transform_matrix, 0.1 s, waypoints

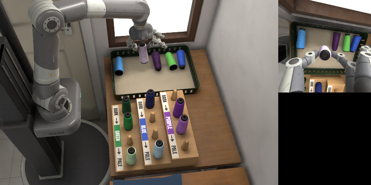R 499 269 187, 9 17 -98, 99 7 11, 36, tips 0 -30 176, 30 115 165, 0 29 178, -30 112 167. Base. Camera 360 -745 1243, 7 57 -82, 99 -11 1
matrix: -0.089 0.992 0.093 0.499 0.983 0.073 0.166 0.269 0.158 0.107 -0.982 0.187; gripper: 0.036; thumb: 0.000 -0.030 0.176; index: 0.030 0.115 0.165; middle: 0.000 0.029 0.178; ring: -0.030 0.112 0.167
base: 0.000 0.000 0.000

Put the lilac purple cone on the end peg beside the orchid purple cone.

matrix: -0.084 0.993 0.080 0.506 0.990 0.074 0.120 0.241 0.113 0.089 -0.990 0.242; gripper: 0.021; thumb: 0.000 -0.029 0.175; index: 0.030 0.118 0.162; middle: 0.000 0.026 0.177; ring: -0.030 0.113 0.166
base: -0.001 0.000 0.000
